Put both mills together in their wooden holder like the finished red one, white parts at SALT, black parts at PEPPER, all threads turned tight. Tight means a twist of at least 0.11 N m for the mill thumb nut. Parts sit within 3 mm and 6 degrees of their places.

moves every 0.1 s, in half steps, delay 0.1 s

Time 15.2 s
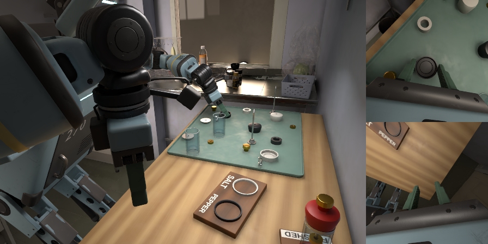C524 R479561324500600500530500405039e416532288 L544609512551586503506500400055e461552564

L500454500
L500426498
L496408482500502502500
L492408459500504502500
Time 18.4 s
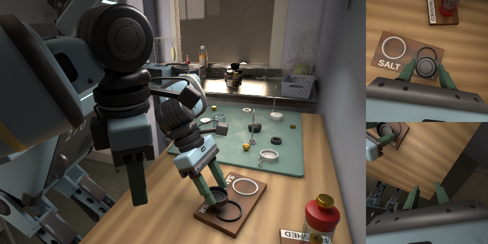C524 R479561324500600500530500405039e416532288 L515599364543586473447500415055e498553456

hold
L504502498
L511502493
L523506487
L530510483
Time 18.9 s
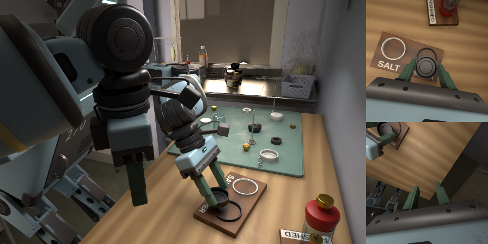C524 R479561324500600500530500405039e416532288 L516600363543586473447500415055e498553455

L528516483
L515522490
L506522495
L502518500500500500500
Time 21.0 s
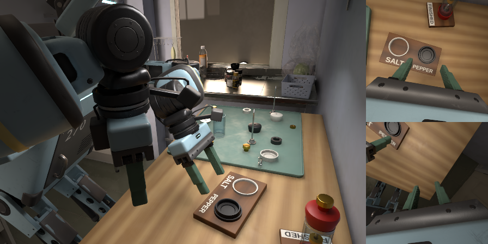C524 R479561324500600500530500405039e416532288 L513591367543586473447500415071e499549458

L542470572500498500500
L552470593e526482592
L558472604500498500500e523484600
L560474608e515488605
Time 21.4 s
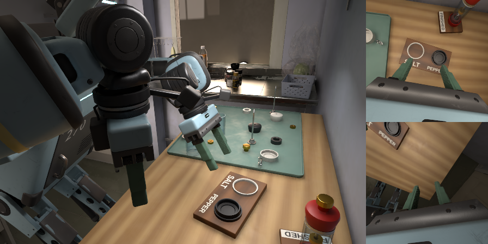C524 R479561324500600500530500405039e416532288 L520584381543586473447500415071e503546472

L560476608502498502500
L562474608500496502500
L560480608
L560478608502498500500
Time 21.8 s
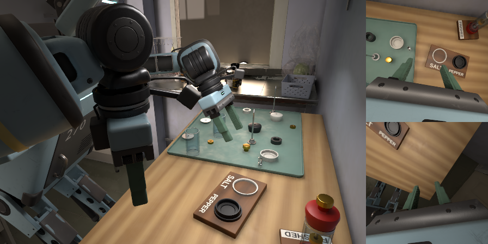C524 R479561324500600500530500405039e416532288 L533578404543586474449500414071e505544495

L560478606502498500500
L560480606500496500500
L560484606e476494579
L555490597
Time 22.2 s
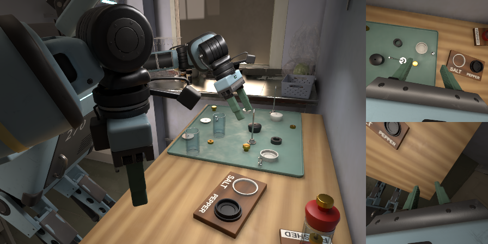C524 R479561324500600500530500405039e416532288 L546574428544586475450500413071e502544514

L545496580500498500500
L532504555
L517512530
L507512513
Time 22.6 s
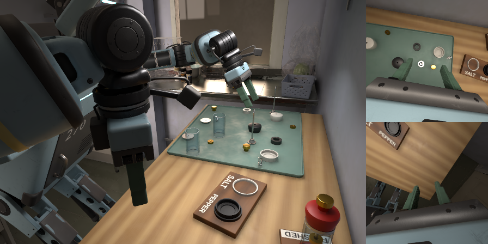C524 R479561324500600500530500405039e416532288 L555573445544586475452500413071e497544526

L502508504
hold
hold
hold
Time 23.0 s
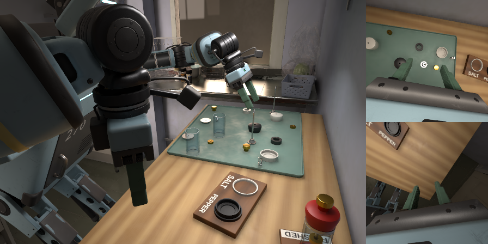C524 R479561324500600500530500405039e416532288 L556575447544586476452500412071e497545527

L500514500500500500460
L500530500500500500460
L500550500500500500465
L500558498
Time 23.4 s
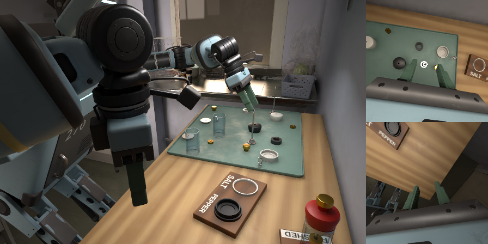C524 R479561324500600500530500405039e416532288 L556579447544586476452500412043e497546527

L498550500
L498534500
L500516500
hold
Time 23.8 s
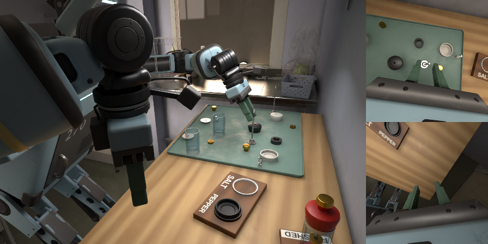C524 R479561324500600500530500405039e416532288 L556588447544586476452500412030e496551528

hold
hold
L500500500500500500471
hold
hold
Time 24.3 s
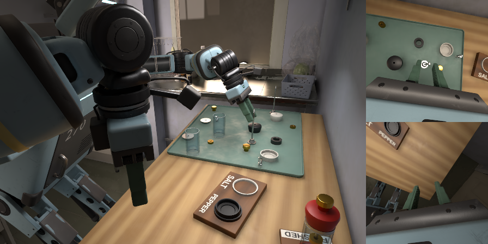C524 R479561324500600500530500405039e416532288 L556588447544586476452500412022e496552528

hold
hold
hold
L500492500
L500480500
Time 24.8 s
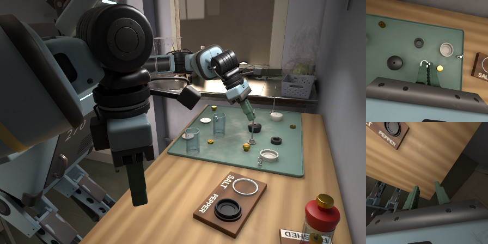C524 R479561324500600500530500405039e416532288 L556588447544586476452500412004e496552528

L500464500
L500450500e504472496
L497448492
L487458477
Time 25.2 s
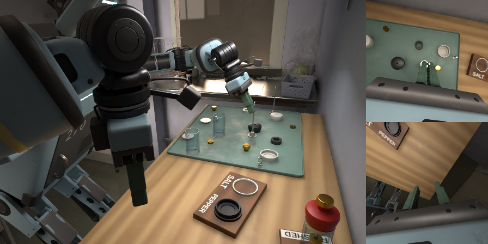C524 R479561324500600500530500405039e416532288 L556580447544586476452500412004e497548528

L475470450
L462478424
L453486402500502498500
L448490393
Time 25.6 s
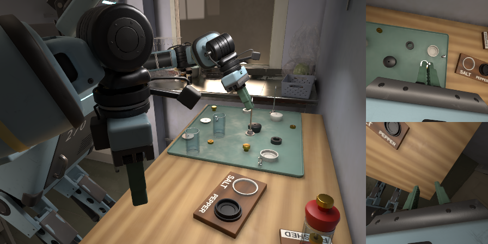C524 R479561324500600500530500405039e416533288 L550574434544586476452500413004e500544521

L446494389500504500500e521486413
L444496389e516482408
L444498389e511486400
L444498389500502500500e505490397
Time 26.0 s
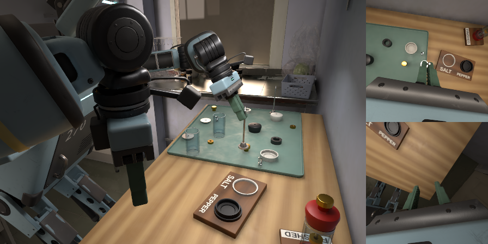C524 R479561324500600500530500405039e416532288 L538573410544586475450500414004e504542502

L446496389500504500500e497488398
L444498389
L444504391498502500500
L446506391
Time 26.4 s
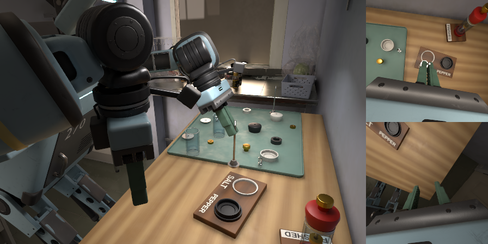C524 R479561324500600500530500405039e416531288 L527573386543586474448500414004e504539479

L451506403500504500500
L459510420
L472514445
L485518469
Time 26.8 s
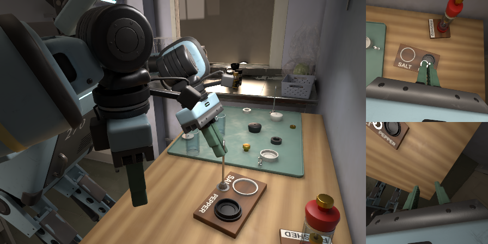C524 R479561324500600500530500405039e416532287 L517574367542587473447500415004e499539459

L495514487
L498506496
hold
hold
hold
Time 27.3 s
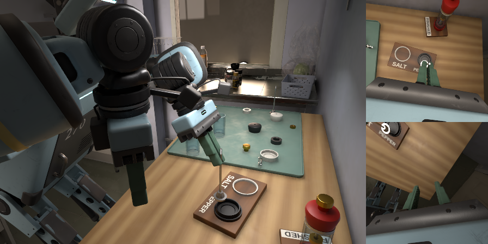C524 R479561324500600500530500405039e416532288 L516577364543586473447500415004e497540455

L511508493
L519516488
L521524488
L517528490
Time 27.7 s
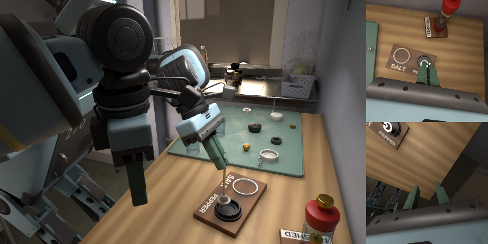C524 R479561324500600500530500405039e416532288 L518579362542587473447500415004e497541454

L509526493
L502520498
hold
L500504500
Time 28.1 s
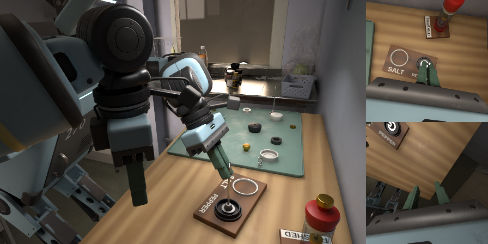C524 R479561324500600500530500405039e416532288 L520584361543586473447500415004e496544453

hold
hold
L498500500500500500540
L498500502500500500540
L500500502500500500540
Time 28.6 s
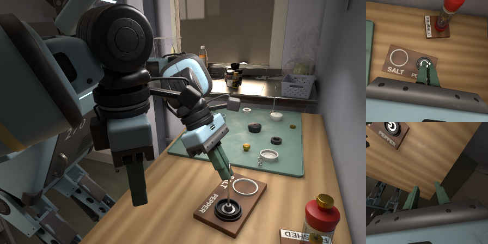C524 R479561324500600500530500405039e416532288 L520584361542586473447500415005e496544453

L502500500500500500539
hold
hold
L498498500
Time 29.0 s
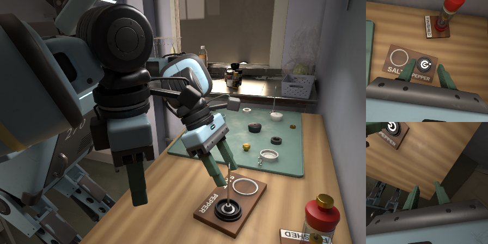C524 R479561324500600500530500405039e416532288 L520584361543586473447500415058e497544453

L496486502
L491472507
L472458519
L455448529
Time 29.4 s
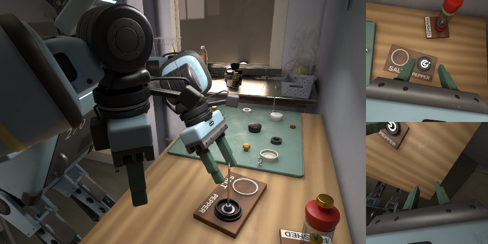C524 R479561324500600500530500405039e416532288 L519582362543586473447500416058e497543454

L459446527
L474452521
L498468520
L521484528
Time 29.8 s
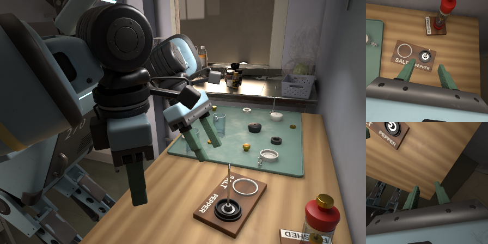C524 R479561324500600500530500405039e416532288 L511571367543586473447500415058e498537457

L544502550500498500500
L564516572
L577526584
L582530590500498500500
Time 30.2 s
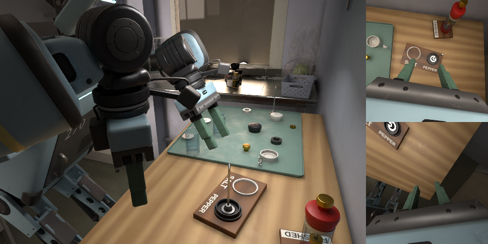C524 R479561324500600500530500405039e416532287 L519570377543586473447500415058e502538468

L584532591
L584534590500498500500
L582536590500498500500
L582534592500498500500
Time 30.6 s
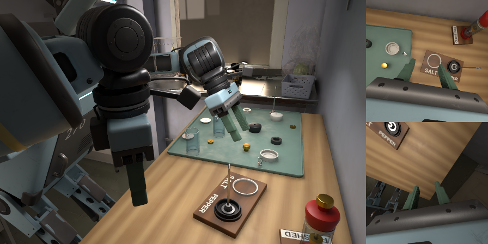C524 R479561324500600500530500405039e416532287 L537577397543586474448500414058e505544487

L584534591500498500500
L584534590500496500500e493512565
L582536590e492510557
L582536590e489518551
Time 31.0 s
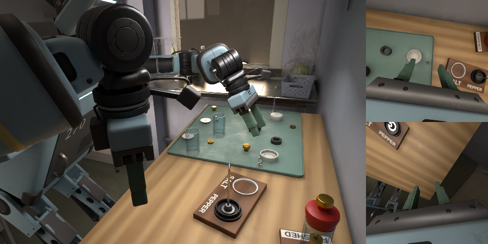C524 R479561324500600500530500405039e416532287 L555585417544586474450500413058e504548503

L580540590500498500500
L578538586
L566540571502498500500
L552536557
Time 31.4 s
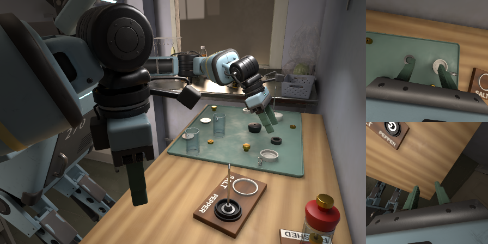C524 R479561324500600500530500405039e416532287 L572593436544586475451500413058e502552512

L530532533
L514522517
L505512506
hold
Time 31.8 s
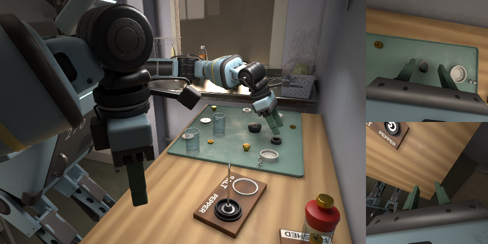C524 R479561324500600500530500405039e416532287 L580599445544587476451500413058e502555513

hold
hold
L500508500
L500520500
L500532498
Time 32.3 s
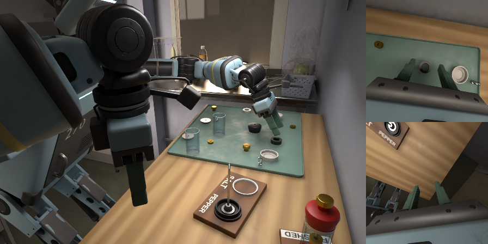C524 R479561324500600500530500405039e416532287 L580600445544586476452500413058e501556513

L500538498
L500532500
L500522500
L500510500
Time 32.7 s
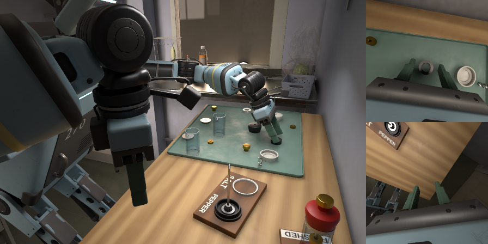C524 R479561324500600500530500405039e416532287 L580608445544587476452500413058e501559513

hold
hold
L500500500500500500475
hold
hold
